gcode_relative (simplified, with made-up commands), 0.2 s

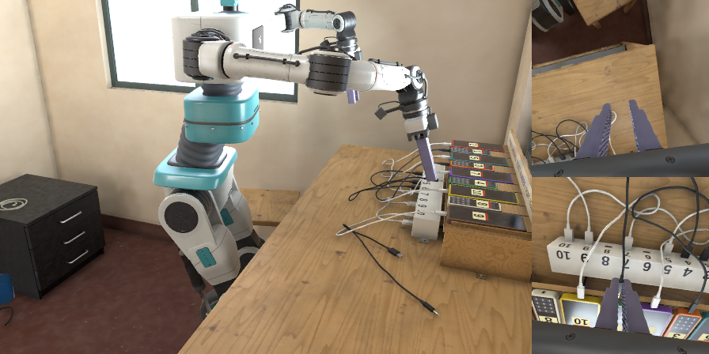R 621 -150 113, 33 -9 -94, 25 97 0, 7. L 436 307 213, 18 0 -98, 33 94 6, 30. Base. Camera 338 -1314 557, -12 92 -37, 99 13 0

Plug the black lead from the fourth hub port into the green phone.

T1 G91 G1 X0.0 Y0.0 Z0.0 A0.0 B0.0 C0.0 S0.0
